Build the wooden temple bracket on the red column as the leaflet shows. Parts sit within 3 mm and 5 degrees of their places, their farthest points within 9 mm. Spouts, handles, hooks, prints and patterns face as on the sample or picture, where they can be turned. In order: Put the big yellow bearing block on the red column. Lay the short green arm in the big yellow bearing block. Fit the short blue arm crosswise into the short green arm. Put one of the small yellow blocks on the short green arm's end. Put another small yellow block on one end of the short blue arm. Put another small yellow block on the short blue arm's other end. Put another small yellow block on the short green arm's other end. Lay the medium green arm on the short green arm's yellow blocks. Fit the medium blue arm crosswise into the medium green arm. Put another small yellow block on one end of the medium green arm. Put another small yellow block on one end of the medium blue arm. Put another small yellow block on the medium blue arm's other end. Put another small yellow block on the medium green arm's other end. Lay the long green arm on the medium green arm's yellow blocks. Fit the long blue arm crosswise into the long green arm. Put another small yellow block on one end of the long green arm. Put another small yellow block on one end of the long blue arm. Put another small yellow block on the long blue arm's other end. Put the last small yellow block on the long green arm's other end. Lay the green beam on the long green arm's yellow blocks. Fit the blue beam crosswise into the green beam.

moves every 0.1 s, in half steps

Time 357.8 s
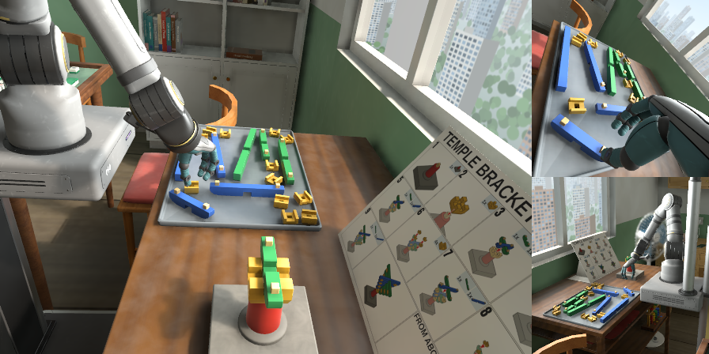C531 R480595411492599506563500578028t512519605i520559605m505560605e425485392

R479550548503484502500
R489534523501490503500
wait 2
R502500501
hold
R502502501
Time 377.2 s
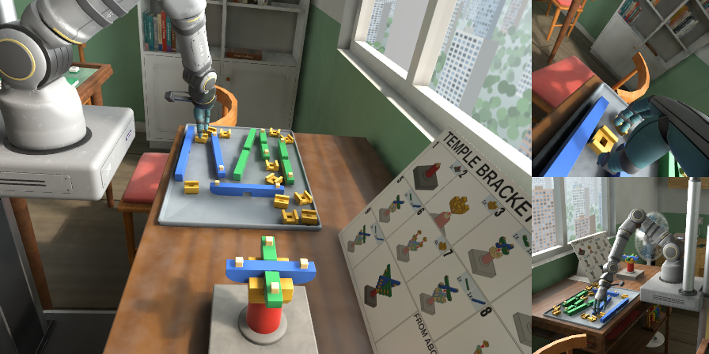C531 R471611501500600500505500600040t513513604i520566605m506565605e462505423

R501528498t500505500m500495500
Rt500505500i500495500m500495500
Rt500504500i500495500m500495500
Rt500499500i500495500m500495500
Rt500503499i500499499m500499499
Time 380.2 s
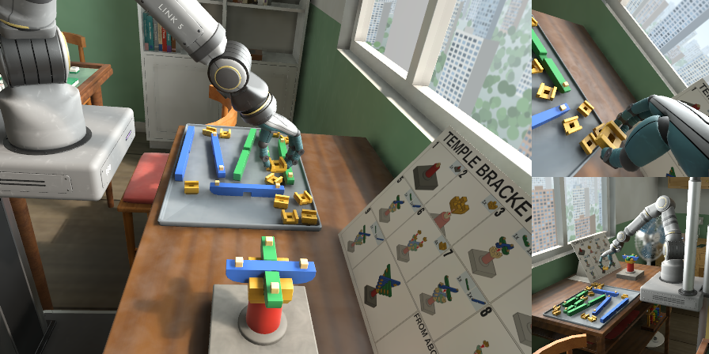C531 R520583410501600501596499528028t513519604i520560605m506559605e434489391

R518474367500536500500
R509474366500528500500
R503474365500520500500
R496474365500512500500
R493474366
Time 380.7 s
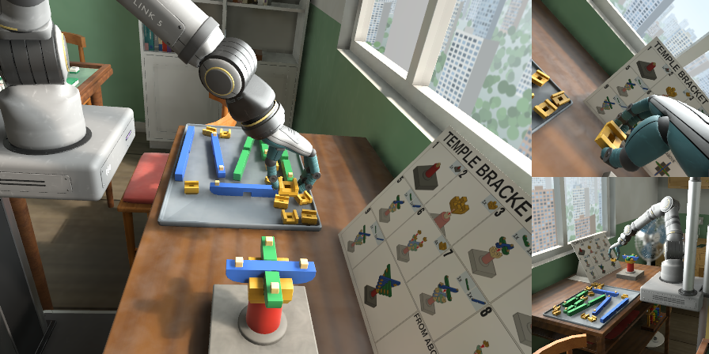C531 R522578384501600501600499509028t513519604i520560605m506559605e430491384

R488474366
R486476366
R486476366
R485476368
R485478371
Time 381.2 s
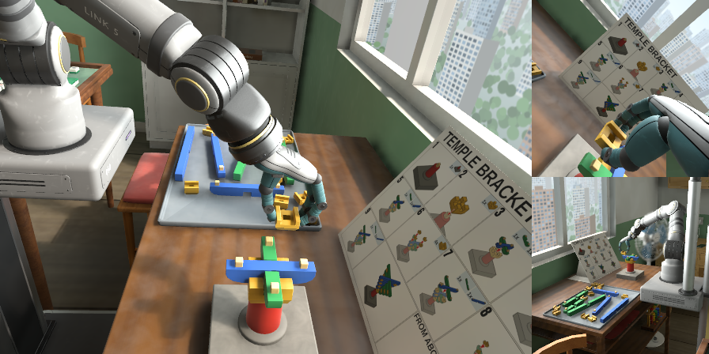C531 R520572353501600502600499508028t513519604i520560605m506559605e425498373

R486482378
R488490398e502546462
R490496422
R495500453
Rt500509499m499494498
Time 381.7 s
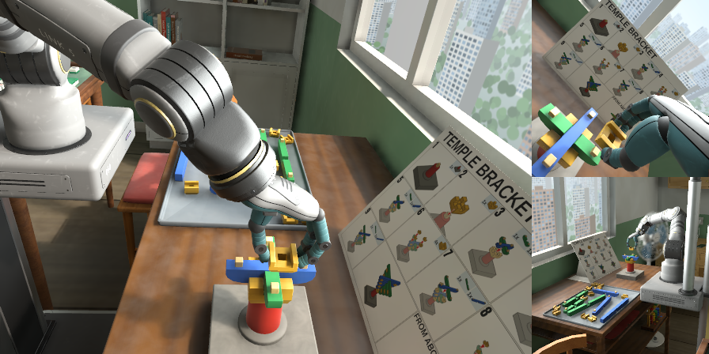C531 R517570332501600502600499508028t513519604i520560605m506559605e426507366

hold
hold
hold
hold
hold
R502500504
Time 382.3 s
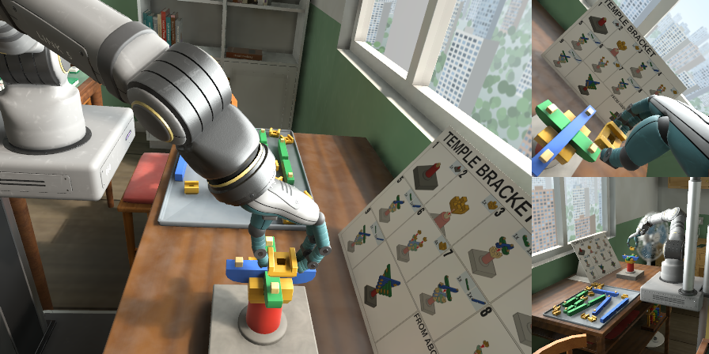C531 R517570331501600501600499507028t513519605i520559605m505559605e426507365

hold
hold
hold
R499514502497496501500
R497526501497492501500
R497534501499492502500
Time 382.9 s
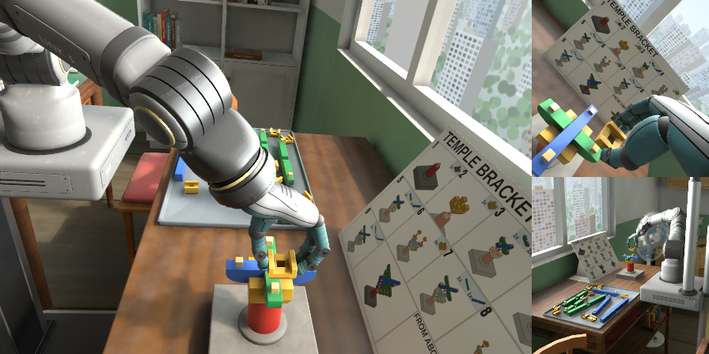C531 R517572332501600500600499509028t513519605i520559605m505559605e426508365

R498530499
R500524500499498502500
R502516501
R502510501
R502506501
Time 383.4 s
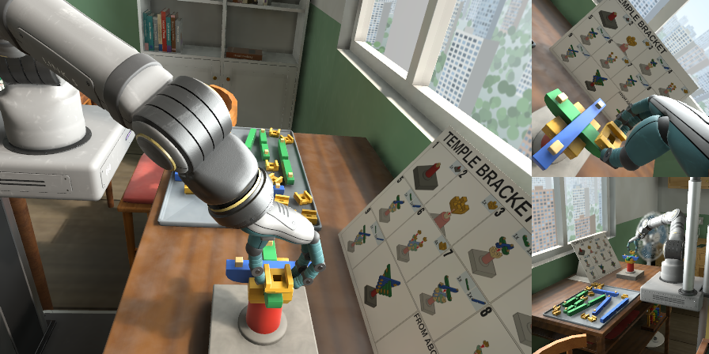C531 R517577331500600500599500512028t513518605i520559605m505559605e426510364

hold
hold
hold
R500502500499500497500
Rt500508498i500497499m500497499
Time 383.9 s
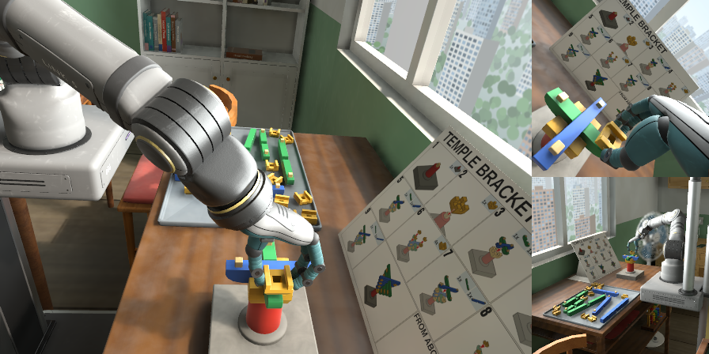C531 R517577331500600500599500512028t512518605i520559605m505559605e426510364

Rt500503500i500499500m500499500
Rt500499500i500501500m500501500
Rt500499500i500501500m500501500
Rt500498500i500502500m500502500
Rt500498500i500503500m500503500
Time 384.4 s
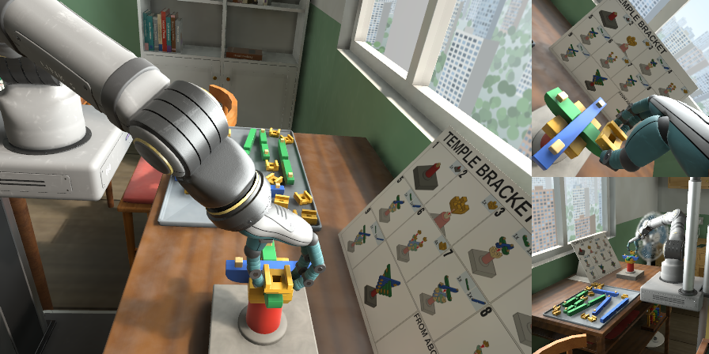C531 R517578331501600500599499512032t512516605i520561605m505560605e426510364

Rt501496500i500504500m500504500
Rm500504500
Rt501498500i500502500
hold
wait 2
R499482509
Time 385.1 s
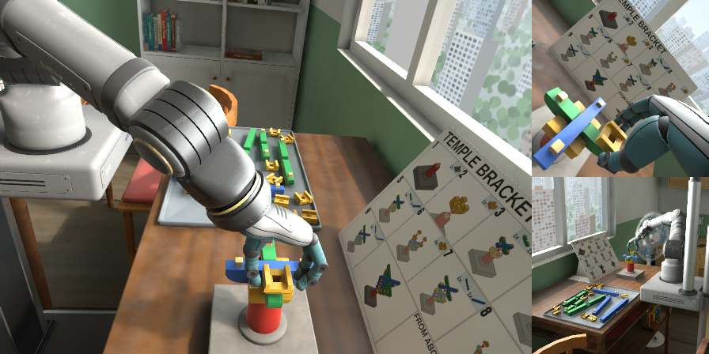C531 R517578331501600500599499512040t513513605i520565605m505565605e426510364

R496468523500498500500i500501500m500501500
R488468556500492500500
R481482588500484500500i500501500
R474498615500476500500
R473508625500472500500
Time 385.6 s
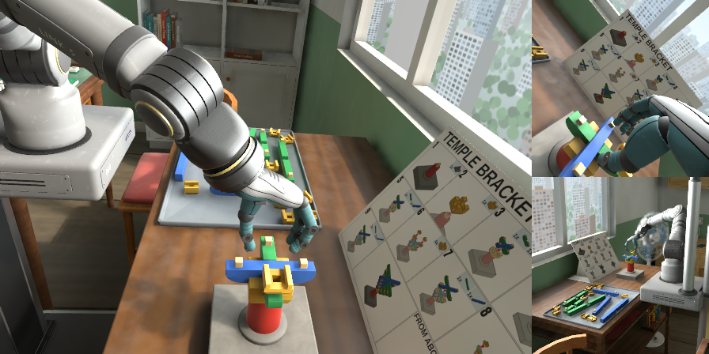C531 R514573344501600499598499519041t513513605i520566605m505566605e421502368

R471516629500470500500
R472518630502468501500
R472520630502464501500
R472520630502462501500
R472522630502462501500e486496504
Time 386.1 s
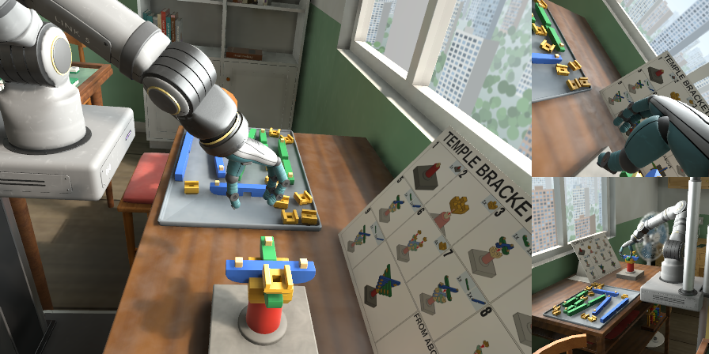C531 R507577372501600499591499542041t513513605i520566605m505566605e415497372

R472522630502462501500
R471522629502460501500
R471522629502460501500
R473522628502460501500
R473522628500460500500
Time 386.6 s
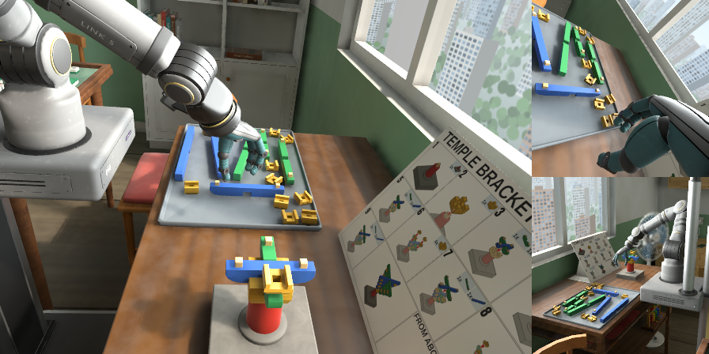C531 R501582400501600500574499567041t513513605i520566605m505566605e416496373

R473522628500460500500
R471522629500462500500
R471522629502464501500
R472522630502464501500
R473522628502466501500
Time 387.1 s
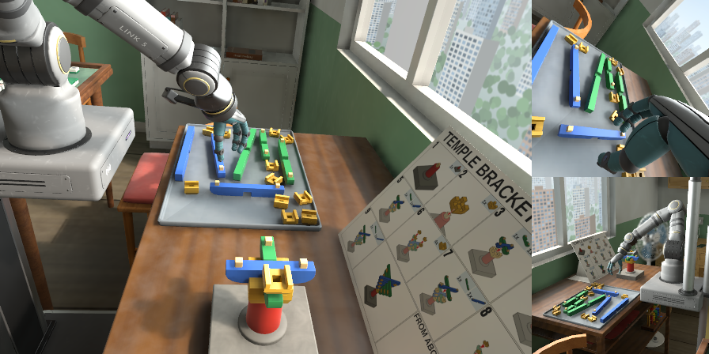C531 R495587428501600500553499585041t513513605i520566605m505566605e425496375

R473522628500466500500
R472522627500470500500
R471522629500472500500
R471522629502480501500
R471522629502486501500
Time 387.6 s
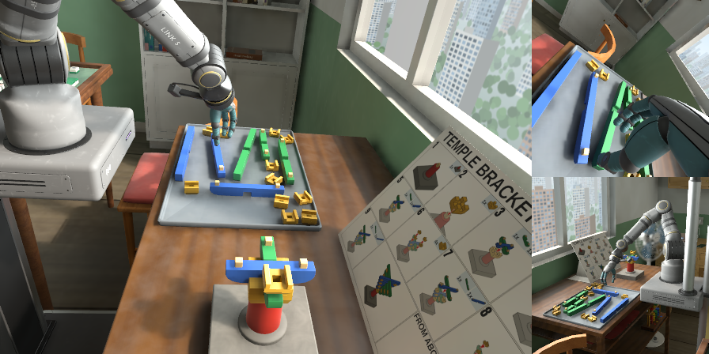C531 R488592456500600500533500594041t513513605i520566605m505566605e441496385

R472522627
R472522627
R471520629
R471520629
R471522629
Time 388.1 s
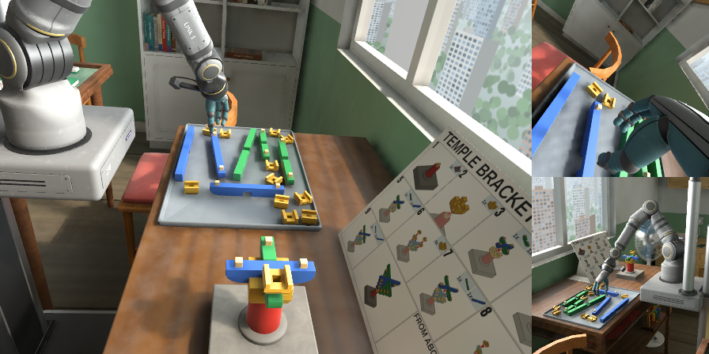C531 R483596480500600500530500595041t513513605i520566605m505566605e451494408

R471524629
R471524624
R472524616
R477522595
R482520570
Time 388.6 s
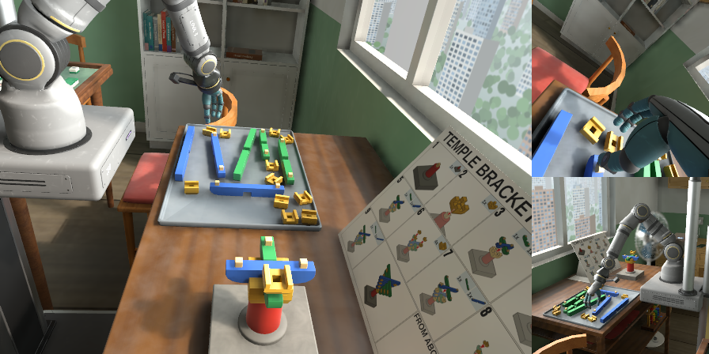C531 R476602509500600501530500595041t513513605i520566605m505566605e452497434

R489514542
hold
hold
hold
R499498497498500499500
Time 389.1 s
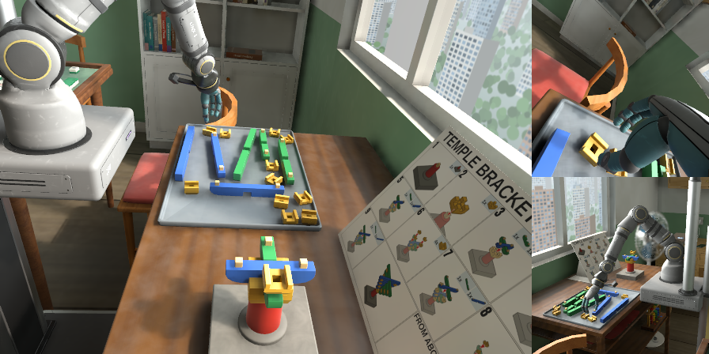C531 R475604515500600501530499595041t513513605i520566605m505566605e452499439

hold
hold
R501498498
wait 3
R500498496
hold
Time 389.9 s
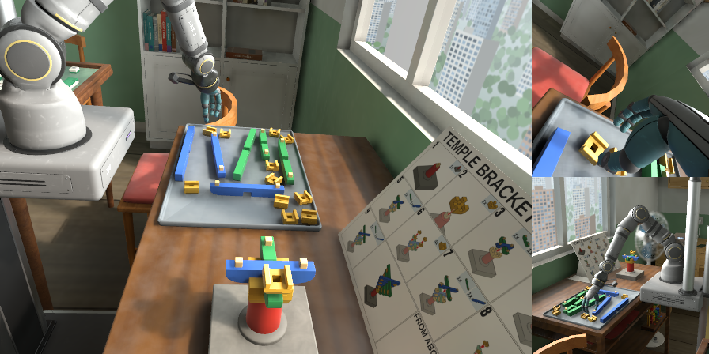C531 R475604514500600500530500595041t513513605i520566605m505566605e451498440

hold
hold
R501516498
R502534497502500501500
R502550497
R502550497t500504500i500497500m500497500
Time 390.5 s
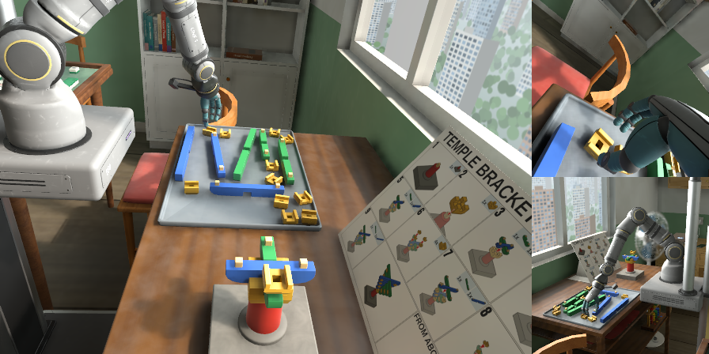C531 R475609514500600501530499595041t513513605i520566605m505566605e454501441

R501540498t500506500i500495500m500495500
R501528498m500495500
Rt500505500i500495500m500495500
Rt500505500i500495500m500495500
Rt500500499i500498500m501500500
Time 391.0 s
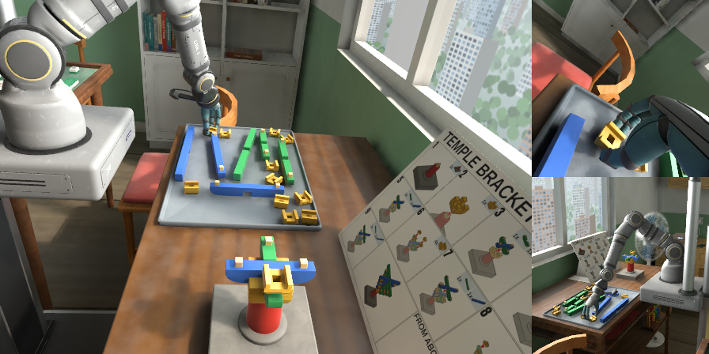C531 R475614514500600501530499595030t513518605i520560605m505560606e456505442

Rt500505499m500499499
Rt500510498i500498500m500497499
R501496498t501513497i499496499m500495498
R501476498t501511498
R500448496500504500500t501511497i499494498m500493498
